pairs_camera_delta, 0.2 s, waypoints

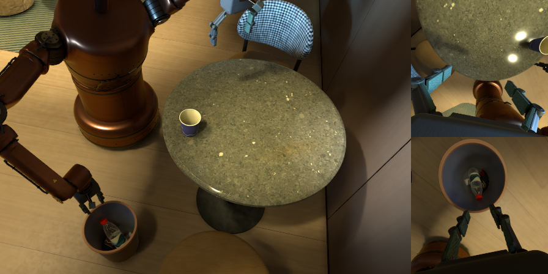R -483 295 1344, -8 57 82, -68 57 -46, 57. L 90 -353 1101, -7 55 83, -85 41 -34, 138. Camera 1665, 5 -58 -81

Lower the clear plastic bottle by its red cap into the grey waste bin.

R: position x=+1 y=-8 z=-12 rotation rx=+0.5 ry=+0.1 rz=-0.1 grip=+18 | L: position x=+0 y=+0 z=+0 rotation rx=-0.1 ry=+0.0 rz=-0.1
